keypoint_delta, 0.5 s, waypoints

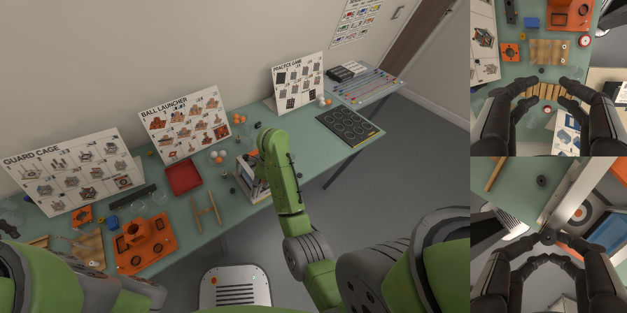R 111 661 347, 0 100 0, 40 0 91, 23, tips 18 -20 147, 18 20 147, -18 7 143, -18 -7 143. L -627 547 87, 1 100 0, 52 0 -86, 30, tips 18 23 146, 18 -23 147, -18 -23 147, -18 23 146. Base. Camera 831, 0 81 58, 100 0 0

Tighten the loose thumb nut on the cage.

R500500514538500488461501512t500494499i500506500m500513502r500487502 L500500500502500496497500504t500500500i500500500m500501500r500500500 B500500500
